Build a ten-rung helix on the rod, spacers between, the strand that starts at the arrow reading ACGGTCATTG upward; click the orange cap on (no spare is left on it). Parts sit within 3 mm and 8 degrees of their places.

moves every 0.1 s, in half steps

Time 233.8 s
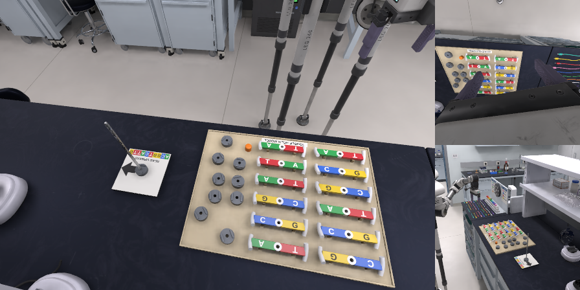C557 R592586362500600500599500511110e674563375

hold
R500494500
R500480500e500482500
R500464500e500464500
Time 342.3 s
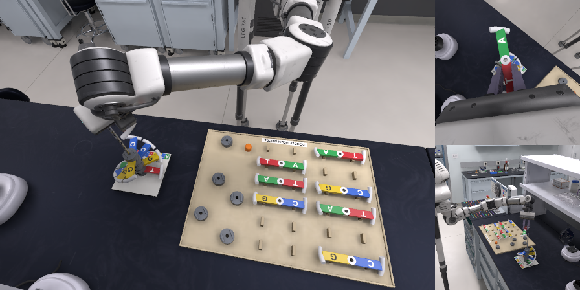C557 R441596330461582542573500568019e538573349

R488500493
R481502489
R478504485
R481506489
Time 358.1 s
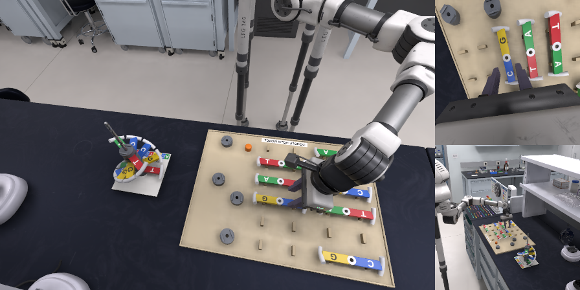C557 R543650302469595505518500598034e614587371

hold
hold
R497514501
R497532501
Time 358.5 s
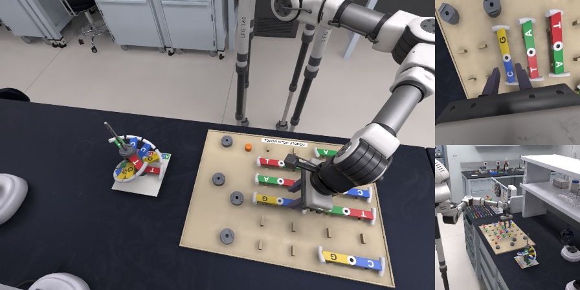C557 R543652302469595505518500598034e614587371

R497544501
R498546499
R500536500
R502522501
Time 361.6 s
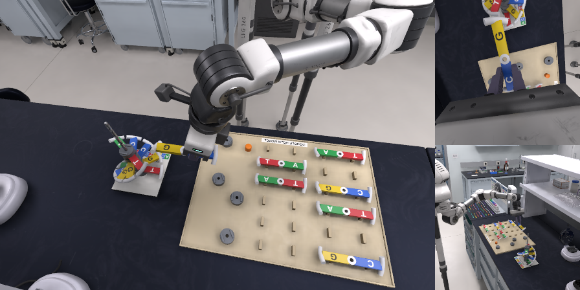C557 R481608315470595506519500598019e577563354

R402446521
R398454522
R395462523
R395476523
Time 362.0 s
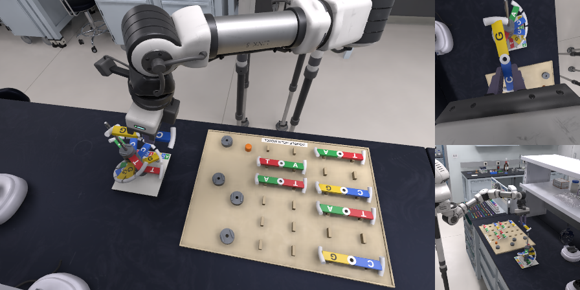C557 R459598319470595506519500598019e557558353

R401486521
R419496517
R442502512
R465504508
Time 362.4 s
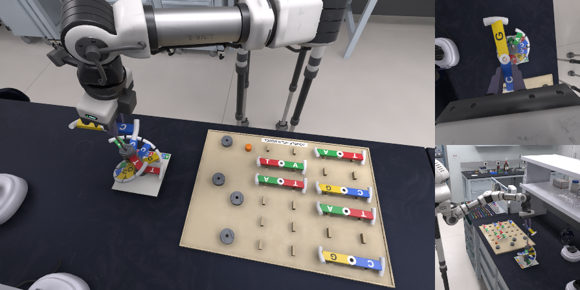C557 R441596322470595506519500598019e540558353

R480504503
R489502502
R493500502
hold
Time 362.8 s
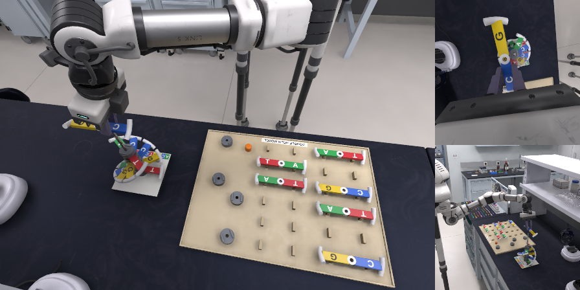C557 R438597323470595505519500598019e537558354

R500500500502500501500
hold
hold
hold
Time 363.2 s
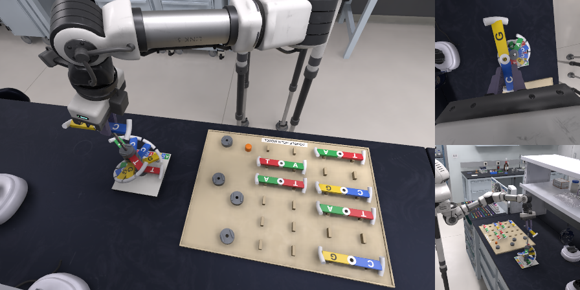C557 R438597323470595506519500598019e537558354

R500500506
R500500513
R499502519
R501506522e512490502
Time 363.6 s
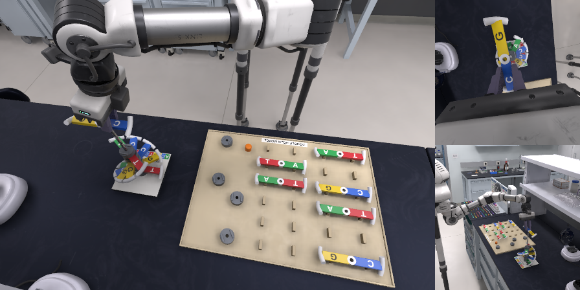C557 R438597326470595506519500598019e538558354

R501506520
R501506513
R500508506
R499510502
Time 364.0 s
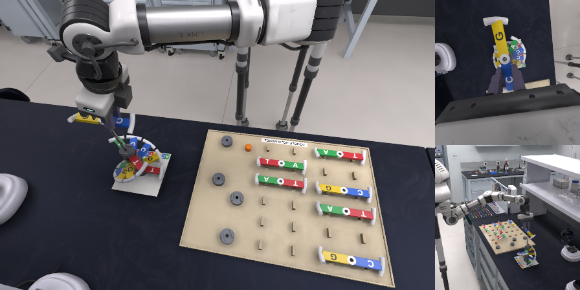C557 R438599329470595506519500598019e540557354

R500512500
R500518500
R500528500
R500542500
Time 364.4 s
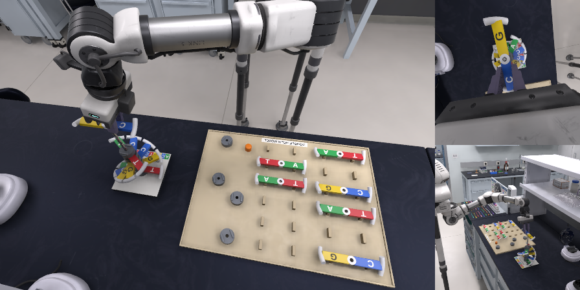C557 R438603329470595506519500598019e540559353

R500560500
R500576500
R500582500
R500578500
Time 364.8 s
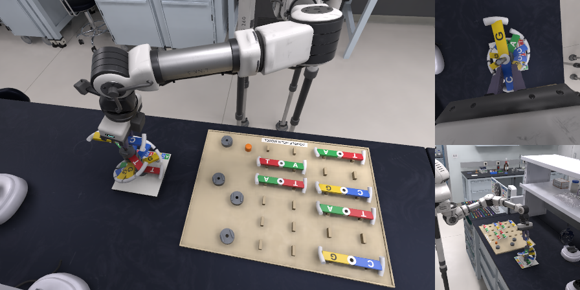C557 R438618329470595506519500598019e542565351

R500564500
R500550500
R502536501
R500520500
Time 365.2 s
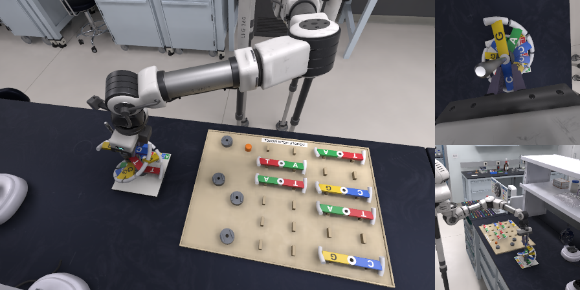C557 R438630329469595506519500598019e542571349

R500508500
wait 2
R500504500
R500500500501500498513
hold
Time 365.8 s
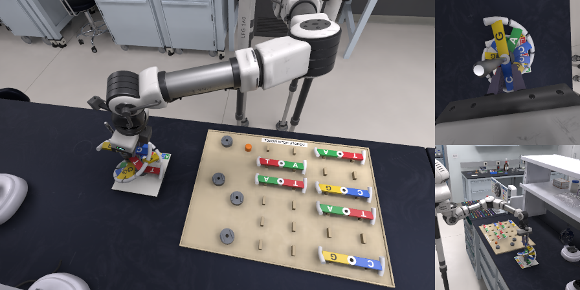C557 R438630329469595506519500598019e542571349

hold
hold
R502498501
R509488499
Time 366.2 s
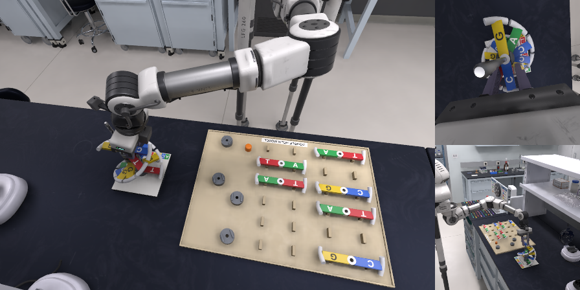C557 R438630329470595506519500598032e542571349

R519474494
R538458489499498502500
R557448485500492504500
R578462474501482509500
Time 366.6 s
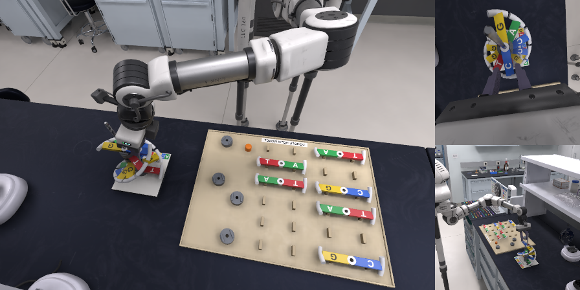C557 R446622327468595505516500599032e551567350

R592490466501472513517
R595516463501466515500
R592534464501464515500
R587548466501464515500
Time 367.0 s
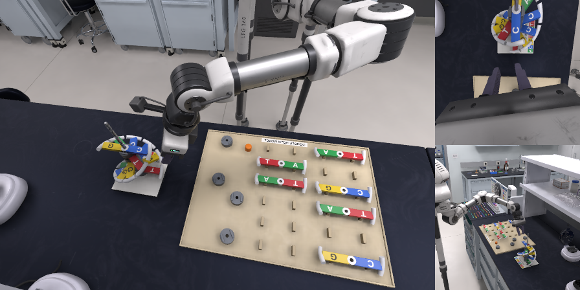C557 R466624320458591496492501600032e575567352

R587556468498466516500
R587560468498466516500
R587560468496464516500
R585560466494464515500
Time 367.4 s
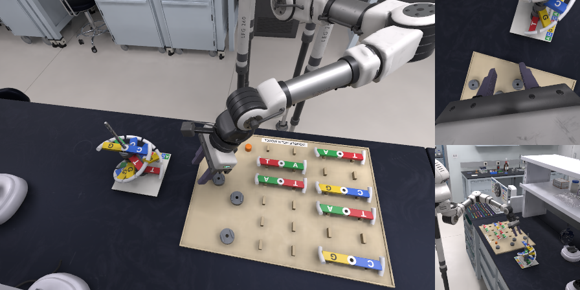C557 R485636313450585482466500594049e595572359

R585558468494466515500
R577552471495470513500
R565546475494474511500
R547534481495480507500e530508522
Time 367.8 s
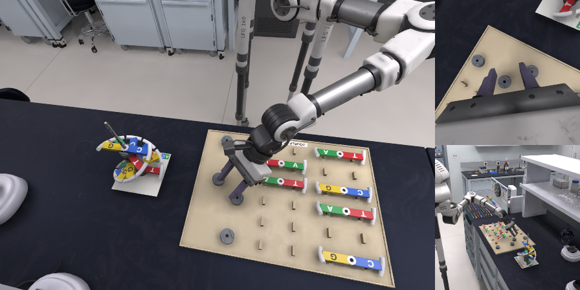C557 R501647307448578466446500584049e608577367

R530522488497488503500e519506513
R518512492497492501500e512506509
R510506497
R505502498500498500500
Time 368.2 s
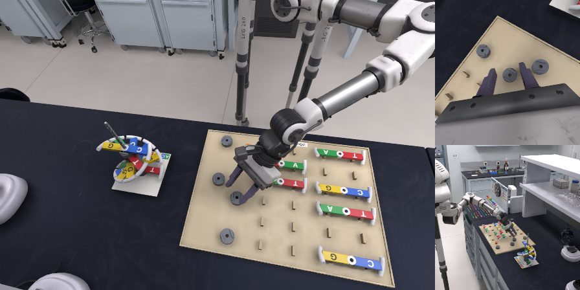C557 R506651305449577462440500580049e611578369

R503500499
hold
hold
R500516500
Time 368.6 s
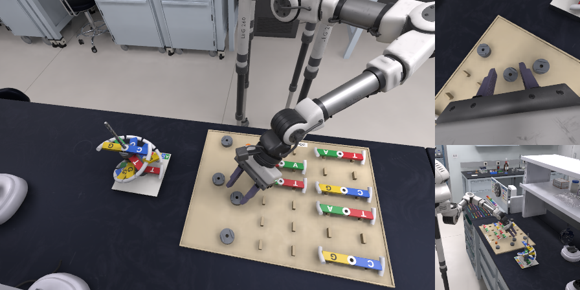C557 R506651305449577461440500580049e611578369

R500532500
R500544500
R501546498
R500536500
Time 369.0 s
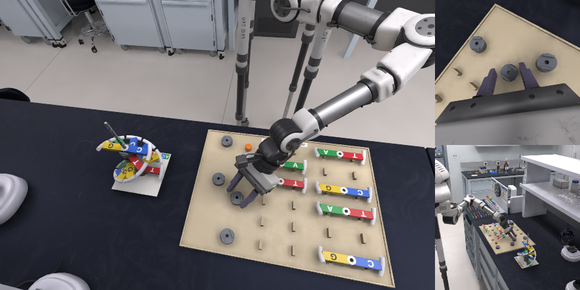C557 R507660305449577461440500580049e611584368

R500520500
R500510500
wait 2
R500500500500500500481
hold
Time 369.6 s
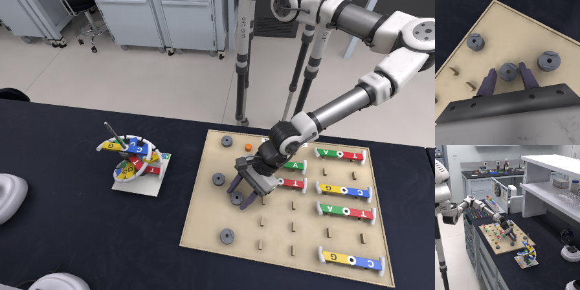C557 R507662305449577461440500580049e611586368

hold
hold
hold
hold
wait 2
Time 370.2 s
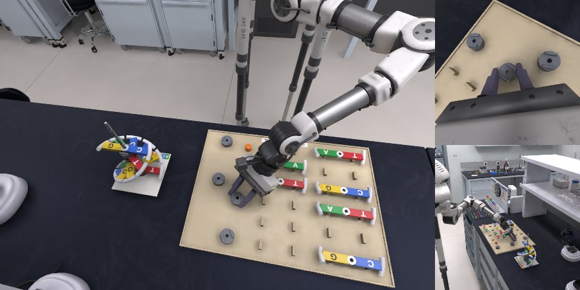C557 R507662305449577461440500580036e611586368

R500486500500500500490
R497468501
R487444506500506500500
R471428510500512500500
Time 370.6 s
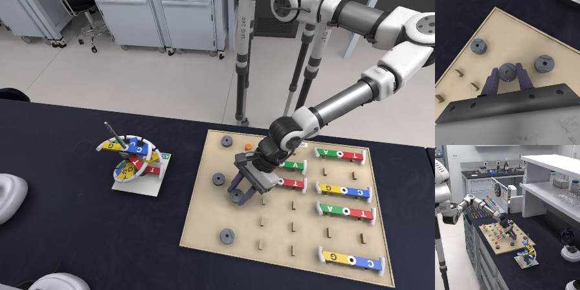C557 R506658305449577462440500580036e611582368

R451420516500520500500
R434420522500528500500
R424422525500532500500
R421424528500534500500
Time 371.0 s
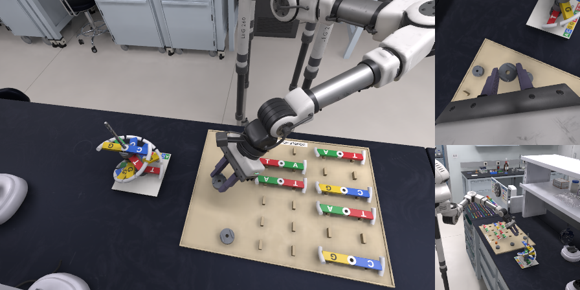C557 R492638310442577473457500590036e605574365

R421424528500534500500
R421424528500534500500
R421426528499534502500
R421426528499534502500
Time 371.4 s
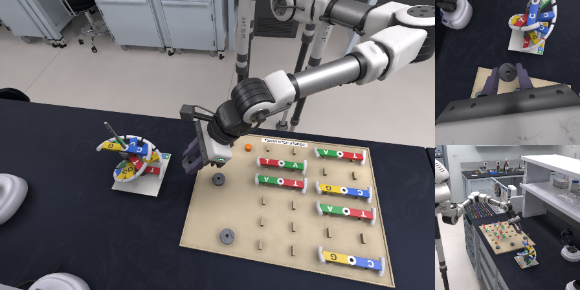C557 R475622315437577488482500598036e594573359

R423426529500534500500
R423426529500534500500
R421426528500534500500
R421430528500534500500
